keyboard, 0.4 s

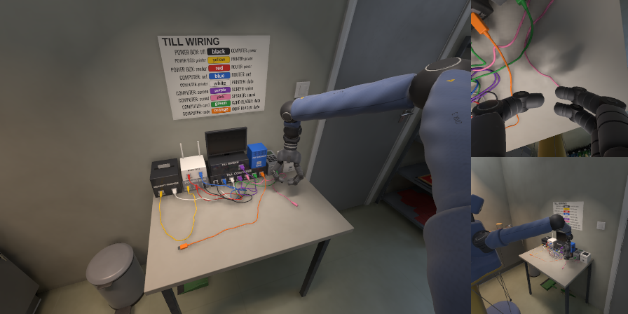R 246 610 720, -3 98 -22, 96 -3 -28, 16, tips 0 -20 159, 15 18 160, -15 19 160. Base. Head -17 32. Camera 1501, 0 54 84, 100 0 0

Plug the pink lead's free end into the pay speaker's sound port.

> d23 r3 s27 q36 j1 x1
